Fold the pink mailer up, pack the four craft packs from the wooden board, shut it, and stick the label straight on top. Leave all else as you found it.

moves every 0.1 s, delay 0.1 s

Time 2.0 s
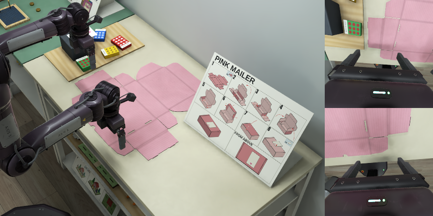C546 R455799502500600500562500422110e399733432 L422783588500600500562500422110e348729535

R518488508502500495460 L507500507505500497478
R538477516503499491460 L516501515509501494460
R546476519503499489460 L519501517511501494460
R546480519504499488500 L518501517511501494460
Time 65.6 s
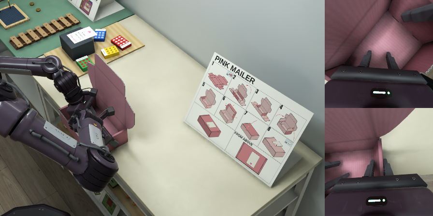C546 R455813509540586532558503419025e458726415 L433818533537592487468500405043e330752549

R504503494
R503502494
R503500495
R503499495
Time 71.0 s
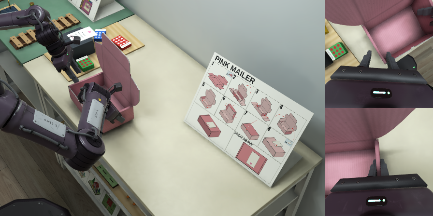C546 R460809533542587527554500416009e445732436 L416792574538593498496500400043e315738581

L499500501 B500554444
B500558440
B500560438
B501560438
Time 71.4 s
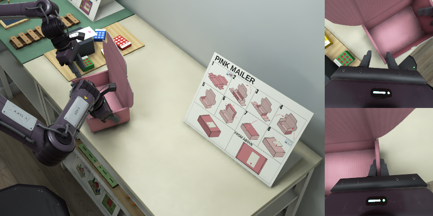C546 R455809533546587519539500408009e425732439 L419792581537593491478500402043e321738604

B501559439
B500556441
B500552446
B500547452
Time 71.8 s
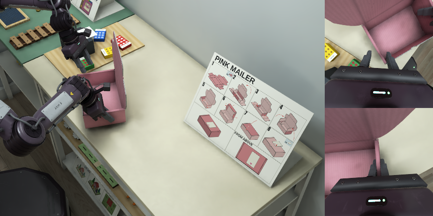C546 R451809533549587510521500402009e403732447 L424792588535592484461499408043e332738628

B499540458
B499532466
B499523476
B500514485
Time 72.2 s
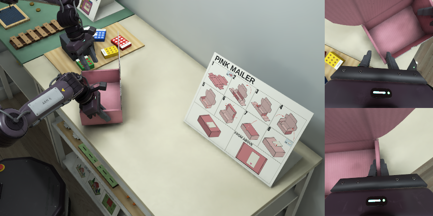C546 R448809534550587505510500401009e389732454 L428792591533592481451499413043e342738643

hold
hold
hold
hold
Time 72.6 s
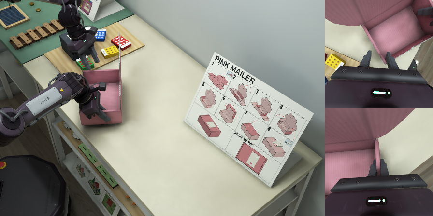C546 R448809534550587504508500400009e387732456 L429792591532593480449499414043e345738646

hold
hold
hold
hold
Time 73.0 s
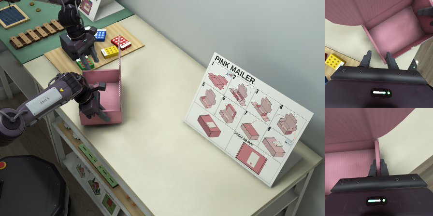C546 R447809534550587504508500400009e387732456 L429792591532593480449500414043e344738646

L500499501500499500507
R500503498 L504501512500493501500
R500506498 L508503525500486501513
R500508498 L510503530500483501500
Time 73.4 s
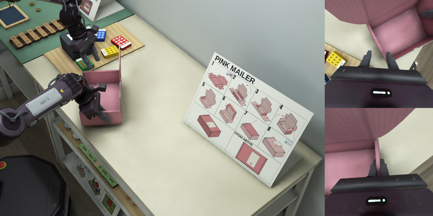C546 R448810533550587504508500400009e387732456 L430792593533593482452499412043e344738646

R500508498500500500521 L510503531500482501512
L510504531500482502500
L510504530500482502506
L510503529500483501500
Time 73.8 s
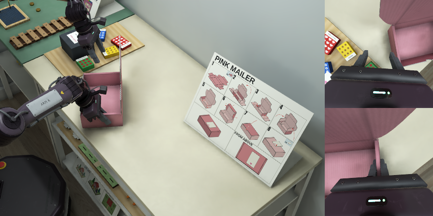C546 R448813533550587504508500400009e387732456 L434794607534593490478498403064e344737648

R499496499 L510503530501483501507
R499477499 L510503531501483501500
R499458498501499500500 L510502530500483501506
R499456494502495499500e499492486 L509502530500482502500
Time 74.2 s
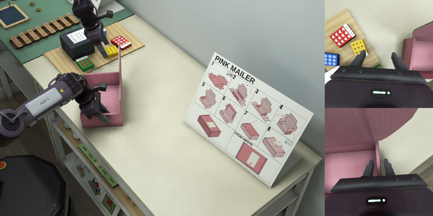C546 R448806533550587504508500400030e386732455 L440797622533594500507498400082e345736648

R499464490503490497500 L509503529500482502507
R500477486504486496500 L510503529500483501500
R499489484505484496500 L510502529500483501506
R498493484505483496500 L509503529501482502500
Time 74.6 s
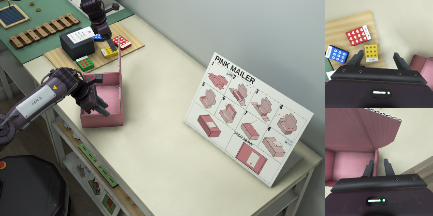C546 R448794529552584514521504402030e385726445 L444798634530595507530498405090e349736646

R498494484505483496500 L509503529501482501507
R499494484506483496500 L509503530500483501500
R498494484506483496500 L508504530500484501504
R497494484505483496500 L507509525500485501500
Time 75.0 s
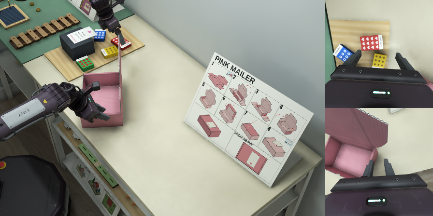C546 R448791522550579537549510413030e378718432 L449800649524596515557499418107e355735645

R497494485505483496500 L505514518500489501500
R498494485506483496500 L502510510501494501500
R499493485506483496500 L500502503501498500500
R500491487506484496500 L499498500
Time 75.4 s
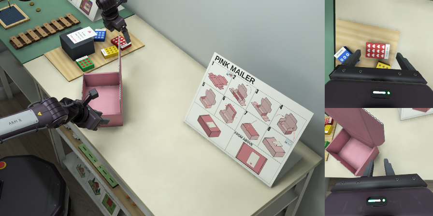C546 R447789516543573553568512427030e372711424 L451805656520596519568500427106e359734643

R503488489505484495500
R507485494505483495500
R511483498505483496503
R513482500505483497500e519496509
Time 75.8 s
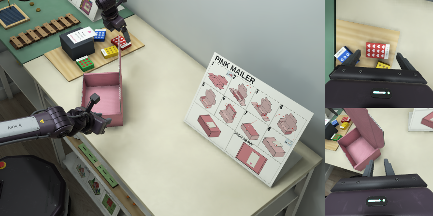C546 R450783511531565570586511451030e370708422 L451805656520596519568500427106e359734643

R513481499505483496500
R513481499506483496500
R512482499506483496500
R512481500505483496500
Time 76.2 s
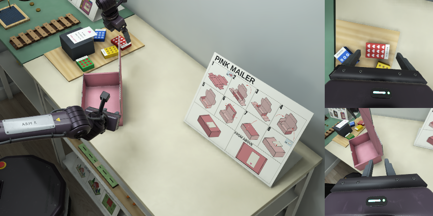C546 R455776511517558580596510472033e378706425 L451805656520596519568500427106e359734643

R512482501505483496500
R511487508504485496500
R508493514503488497503
R503497510502493498500
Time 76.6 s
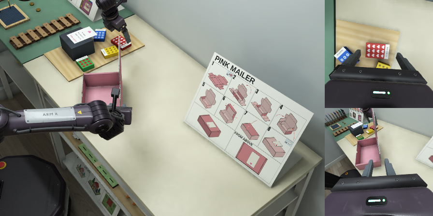C546 R461769513498551586600504500033e389703434 L451805656520596519568500427106e359734643

R500499503
hold
hold
L499499499
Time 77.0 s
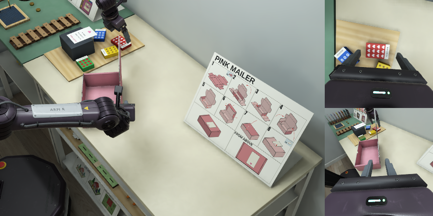C546 R462769515495550587600503504036e393703438 L451805656520596519568500427106e359734644

hold
hold
hold
R498499500
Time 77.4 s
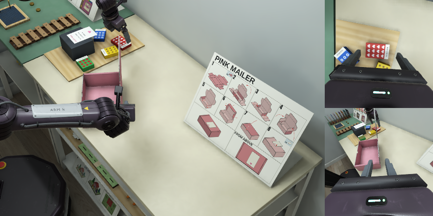C546 R462769515495550587600503504036e393703438 L451805656520596519568500427106e359734643

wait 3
R498499500
L499498499
hold
hold
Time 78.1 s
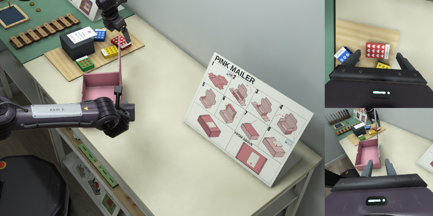C546 R462769515495550587600503504036e393703438 L451805656520596519568500427106e359734643

hold
L497508500
L495517499
L495519499
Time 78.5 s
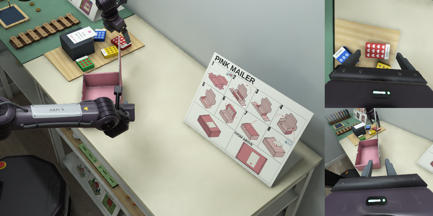C546 R462769515495550587600503504036e393703438 L451807656520596519568500427106e359734643

L497516499
L498514500
L499512500
L499506500
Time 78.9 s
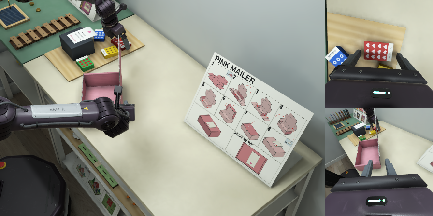C546 R462769515495550587600503504036e393703438 L450815656520596519568500427106e358735643

hold
hold
L499499499500500500462
hold
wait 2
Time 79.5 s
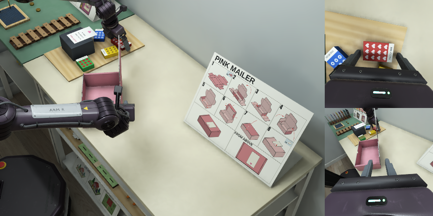C546 R462769515495550587600503504036e393703438 L450816656520596519568500427106e358736642

hold
hold
hold
hold
L498483500
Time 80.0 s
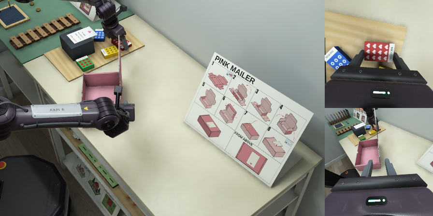C546 R462769515495550587600503504036e393703438 L450816656520596519568500427083e358736642

L498467498
L495461488500503500500
L492464475500507500500
L488474461500511500500e498504497
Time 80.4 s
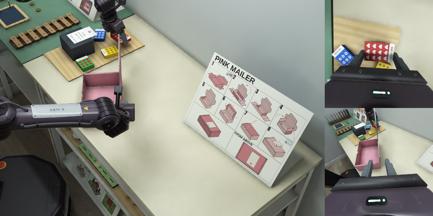C546 R462769515495550587600503504036e393703438 L449805654521596518567500425082e357736643

L486484451500515501500e497506494
L485490447500516501500
L486490447500516500500
L486491446500516500500e505501497
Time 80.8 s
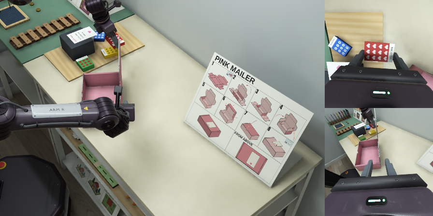C546 R462769515495550587600503504036e393703438 L444796634524596514550500414082e354738641

L488492445499516500500e513490507
L492495446500516501500e519485507
L496500446500516501500e524486500
L500502445499515500500e528488494
